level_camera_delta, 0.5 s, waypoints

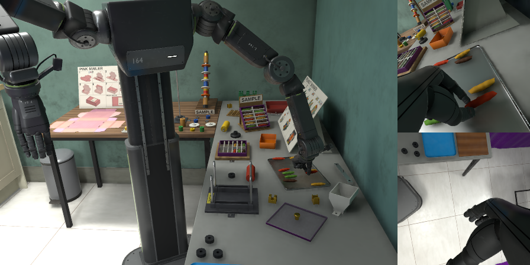R -377 271 710, -37 71 60, 37 71 -60, 81, tips 13 -10 103, 18 89 104, 3 90 105, -11 90 102, -24 88 86. L 402 685 1211, 25 97 7, 28 0 -96, 1, tips 12 -29 105, 14 -48 106, 5 -37 59, -8 -34 52, -18 -33 47. Base. Camera 716, -2 37 93, 100 6 0

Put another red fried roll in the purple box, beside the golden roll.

R500500500 L445433557490475508499t502496499i500503499m500500499r500500500l500500500 B500500500
